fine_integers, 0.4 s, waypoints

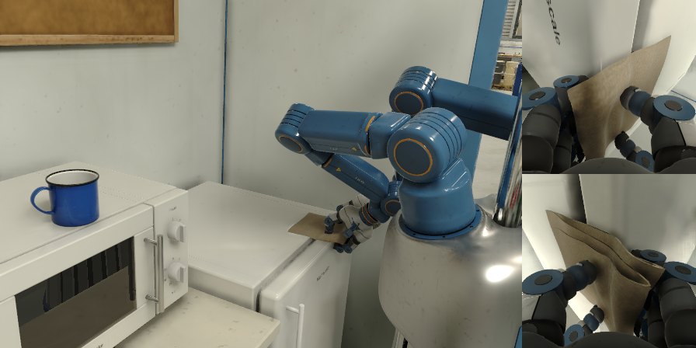R 451 101 860, 43 57 -70, -57 -43 -70, 26, tips 0 -23 114, 15 26 116, -15 26 116. L 392 160 859, 57 43 -70, 43 57 70, 25, tips 0 23 115, 15 -25 117, -15 -25 117. Camera -715 722 1426, 91 -27 -31, -27 -96 5
45118,10116,85963,-21526,9640,-2243,2622,0,-2314,11404,1523,2571,11587,-1504,2565,11576,39203,15971,85940,9194,24026,9089,2516,0,2274,11458,1517,-2507,11699,-1520,-2497,11702

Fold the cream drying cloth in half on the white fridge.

44800,9862,86343,-21525,9640,-2246,2444,0,-2373,11466,1522,2509,11561,-1504,2620,11638,38938,15715,86412,9184,24014,9112,2623,0,2379,11550,1517,-2483,11721,-1520,-2472,11723
